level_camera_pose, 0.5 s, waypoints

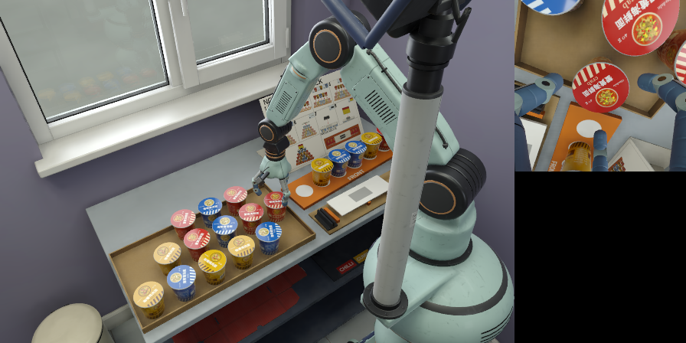R 21 896 954, 0 100 0, -46 0 89, 91, tips 0 -54 147, 46 27 146, -46 27 147. Base. Camera 1014, -3 65 76, 100 4 0
R505724489500600500454500589091t500500500i500500500m500500500 B500500500

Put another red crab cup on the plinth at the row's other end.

R506736489500600500454500589091
